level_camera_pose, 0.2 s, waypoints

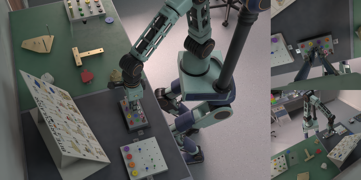R -25 1076 701, 0 100 0, -31 0 95, 12. Base. Camera 1138, -1 80 60, 100 1 0
R494769425500600500469500595012 B500500500

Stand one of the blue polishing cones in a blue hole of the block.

R494765425
